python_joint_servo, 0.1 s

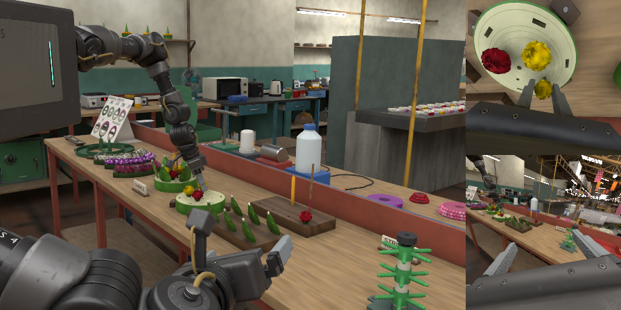R joints 64 39 -93 60 4 61 -135, 641 -183 1123, 11 99 -7, 93 -8 36, 110. L joints -21 95 -47 97 -5 -13 122, 265 685 929, 30 17 -94, -50 87 0, 33. Torso joints 929. Camera 771 -732 1397, -26 94 -23, 96 27 1
right.servo_j([1.121, 0.673, -1.626, 1.044, 0.066, 1.070, -2.352])
right.gripper.move(0.110)
left.servo_j([-0.374, 1.652, -0.814, 1.695, -0.083, -0.234, 2.128])
left.gripper.move(0.033)
torso.move(0.929)

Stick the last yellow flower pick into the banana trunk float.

right.servo_j([1.122, 0.671, -1.627, 1.044, 0.065, 1.068, -2.352])
left.servo_j([-0.366, 1.608, -0.799, 1.660, -0.107, -0.229, 2.101])
left.gripper.move(0.032)
